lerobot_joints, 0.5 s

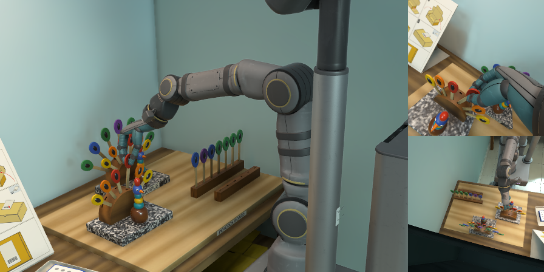R joints -11 0 -15 107 25 39 -13, 504 40 183, 0 29 -96, 100 -1 -1, 3, tips 13 32 105, 18 48 104, 4 48 104. Torso joints 473. Base. Camera -407 950 717, 56 -75 -35, -81 -59 -2
{"j1.pos": -10.6, "j2.pos": -0.4, "j3.pos": -14.8, "j4.pos": 106.8, "j5.pos": 25.0, "j6.pos": 39.2, "j7.pos": -12.7, "grip.pos": 4, "thumb_x.pos": 12.6, "thumb_y.pos": 32.3, "thumb_z.pos": 104.7, "index_x.pos": 18.3, "index_y.pos": 48.0, "index_z.pos": 104.2, "middle_x.pos": 3.8, "middle_y.pos": 47.5, "middle_z.pos": 103.8, "t1.pos": 472.6, "forward.pos": 0.0, "left.pos": 0.0, "turn_left.pos": 0.0}

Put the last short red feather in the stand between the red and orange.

{"j1.pos": -10.5, "j2.pos": 0.1, "j3.pos": -14.8, "j4.pos": 107.3, "j5.pos": 25.7, "j6.pos": 38.5, "j7.pos": -13.5, "grip.pos": 0, "thumb_x.pos": 12.1, "thumb_y.pos": 41.9, "thumb_z.pos": 101.6, "index_x.pos": 17.3, "index_y.pos": 43.6, "index_z.pos": 102.6, "middle_x.pos": 4.0, "middle_y.pos": 43.3, "middle_z.pos": 102.1, "t1.pos": 472.6, "forward.pos": 0.0, "left.pos": -0.1, "turn_left.pos": 0.0}
